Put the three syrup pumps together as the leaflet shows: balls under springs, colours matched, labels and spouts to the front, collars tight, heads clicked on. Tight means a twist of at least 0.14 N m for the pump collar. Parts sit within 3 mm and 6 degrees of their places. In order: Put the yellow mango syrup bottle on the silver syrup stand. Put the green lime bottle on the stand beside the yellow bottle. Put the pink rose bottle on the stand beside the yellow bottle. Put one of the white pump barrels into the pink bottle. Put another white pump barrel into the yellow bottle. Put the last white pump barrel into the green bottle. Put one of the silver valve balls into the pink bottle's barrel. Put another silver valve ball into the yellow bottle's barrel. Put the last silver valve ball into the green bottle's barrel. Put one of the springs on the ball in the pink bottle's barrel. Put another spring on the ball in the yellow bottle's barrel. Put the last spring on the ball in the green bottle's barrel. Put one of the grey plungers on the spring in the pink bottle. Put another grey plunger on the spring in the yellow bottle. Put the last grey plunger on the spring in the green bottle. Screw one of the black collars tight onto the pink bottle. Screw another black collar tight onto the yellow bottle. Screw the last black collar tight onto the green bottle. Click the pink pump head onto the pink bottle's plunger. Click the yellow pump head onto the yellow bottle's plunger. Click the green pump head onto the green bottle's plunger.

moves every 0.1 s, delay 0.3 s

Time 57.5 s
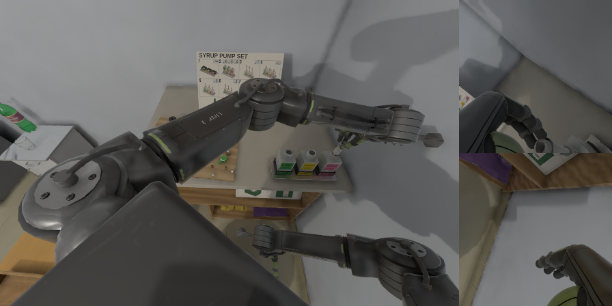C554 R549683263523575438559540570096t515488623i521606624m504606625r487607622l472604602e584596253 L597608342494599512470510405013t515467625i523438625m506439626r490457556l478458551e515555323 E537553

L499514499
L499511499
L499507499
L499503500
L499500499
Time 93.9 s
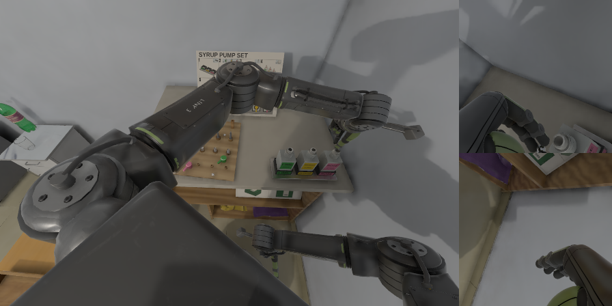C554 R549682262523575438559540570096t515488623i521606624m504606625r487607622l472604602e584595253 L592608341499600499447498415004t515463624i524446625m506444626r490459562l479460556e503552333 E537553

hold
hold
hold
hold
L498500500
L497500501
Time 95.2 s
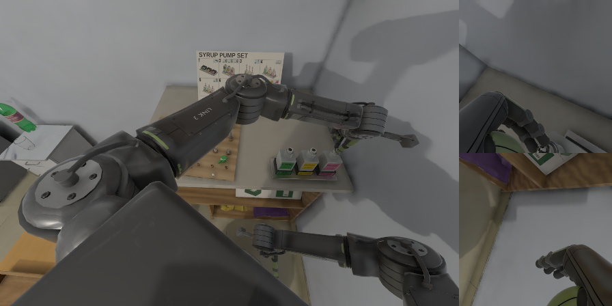C554 R549682263523575438559540570096t515488623i521606624m504606625r487607622l472604602e584595253 L597615342500600500447500415003t515464624i524446625m506444625r490459562l479460556e507556330 E537553

L499497499t501511500i500487500m500487500r500500501l500500501
L498494499i500488500m500488500r500500502l500500502
L493489502500499500500t500506500m500492500l500501503
L486486505500498500500r500500502
L472487512500497500500r500500502
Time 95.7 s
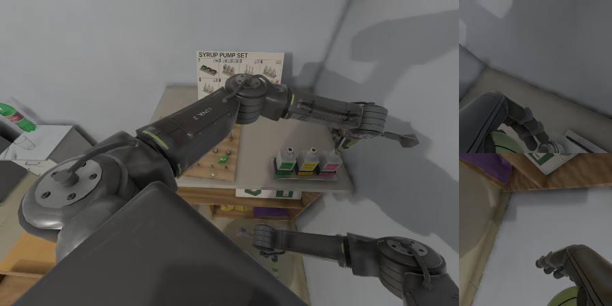C554 R549682263523575438559540570096t515488623i521606624m504606625r487607622l472604602e584595253 L597615342500600500447500415013t515468625i524441625m506440625r490459562l479460556e507556330 E537553

L458490519500495500500e465493522
L448494524500494500500m501500500e455491524
L443498525500495500500r500500501
L442501525500495501500
L443502525500495501500
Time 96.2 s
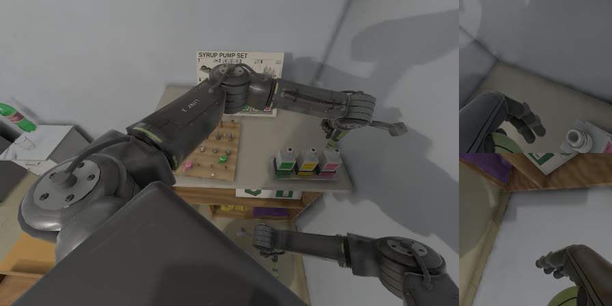C554 R549682263523575438559540570096t515488623i521606624m504606625r487607622l472604602e584595253 L586610348500600500452500413028t515475625i524432625m506432625r490460565l478461559e496553337 E537553

L444504525500496501500e447499510
Re500499500 L444506525500496500500e448499506
L444507524500495500500e449500502
Re499498499 L445508525500495500500
L445512524499496501500
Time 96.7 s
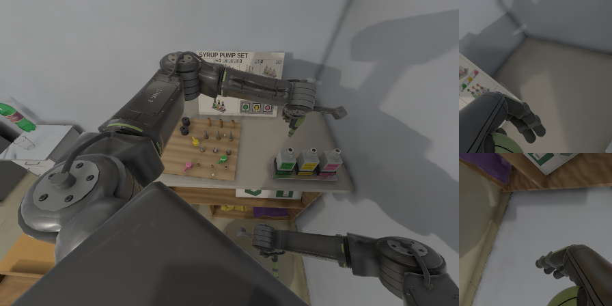C554 R549682263523575438559540570096t515488623i521606624m504606625r487607622l472604602e585595253 L555610362500600500460500408028t515475625i524432625m507432625r490460566l478461559e468551346 E537553

L446511525500496500500
L446518523500495501500
L447518523500495500500
L449522523500495500500
L451527522501495500500
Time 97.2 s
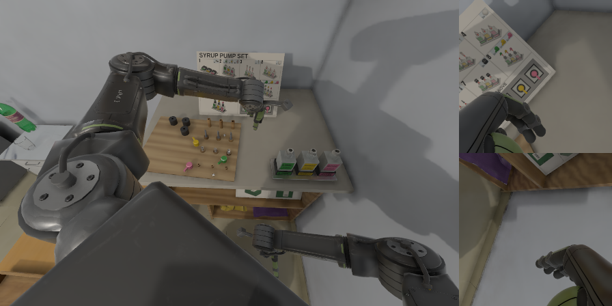C554 R549683263523575438559540570096t515488623i521606624m504606625r487607622l472604602e584596253 L525618376500600500468500405028t515475625i524432625m507432625r490460566l478461559e440553344 E537553

L461534517501495500500
L473537511500495500500
L486532505
L496523501e506506502
L500511499
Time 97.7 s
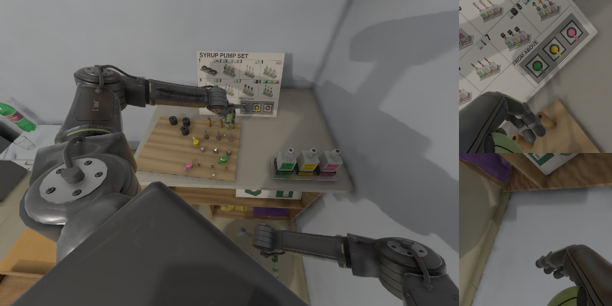C554 R549682263523575438559540570096t515488623i521606624m504606625r487607622l472604602e585595253 L500630388500600500476500403028t515475625i524432625m507432625r490460566l478461559e424557338 E537553

hold
L500499498
hold
Lt500498499
L500500498t501495499i500501500m500501500r500500499
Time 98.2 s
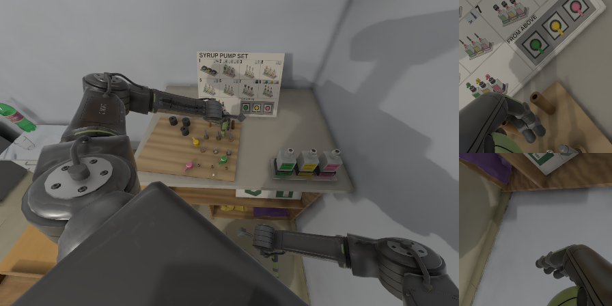C554 R549683262523575438559540570096t515488623i521606624m504606625r487607622l472604602e585596252 L495643390500600499479499402028t515475625i524432625m507432625r490460566l478461559e425560338 E537553

L500502498t500498500i500502500m500503500r500501500
L500503498t500497500i500501500m500501500r500500499
L499502498t500498500m500501500r500500498l501500498
L500502497t500499500m500501500r500499500l501500500
L500503498t500498500i500501500r500500499l500500499
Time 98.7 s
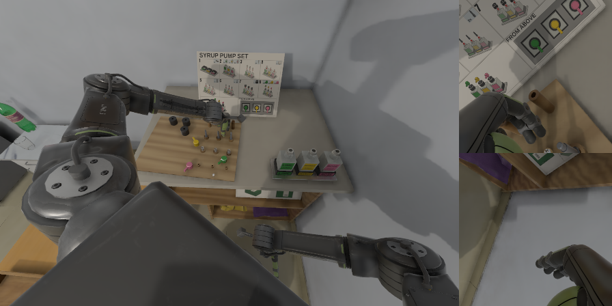C554 R549683262523575438559540570096t515488623i521606624m504606625r487607622l472604602e585596253 L495644390500600500479500402023t515471624i524434625m507433625r490460566l478461559e425561338 E537553

L500503498t500502500r500500502l500500502
L500503499
L501502499
L500502499
L500501498
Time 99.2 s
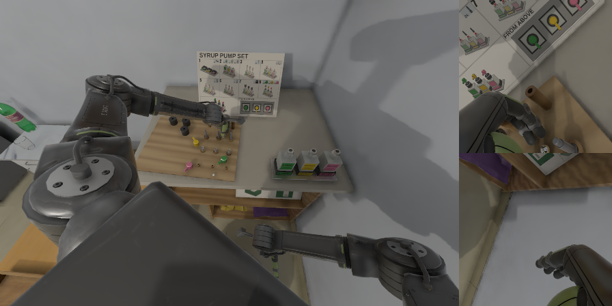C554 R549683263523575438559540570096t515488623i521606624m504606625r487607622l472604602e585596253 L494646390500600500479500402020t515470624i524434625m507435625r490460565l479461558e426561338 E537553

L500501498
L500500499
L500500499
L500500499
L500501499
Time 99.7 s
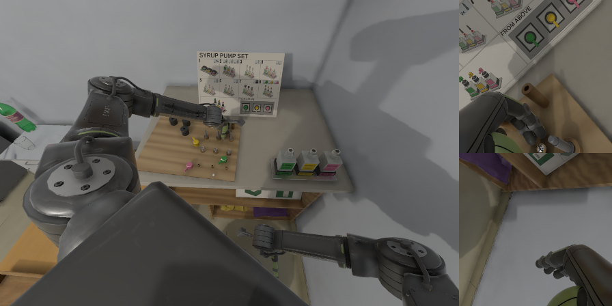C554 R549683263523575438559540570096t515488623i521606624m504606625r487607622l472604602e585596253 L494648389500600500479500402022t515472624i524435625m507435625r490460566l479461560e426562338 E537553

hold
L500499499
hold
Li500500501m499499501
hold
Li500499501
